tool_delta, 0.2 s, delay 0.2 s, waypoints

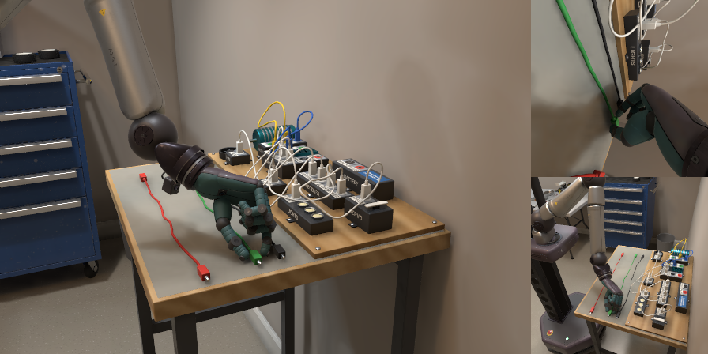R -24 356 664, 26 68 -69, 94 0 35, 7, tips 15 31 124, 15 63 126, 6 43 75, -10 41 66, -21 39 60. Base. Camera 1190, -1 34 94, 100 2 0

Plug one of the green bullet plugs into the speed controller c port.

R503500502500500500494t500504501i501494500m500500499r500500500l499500500 B500500500
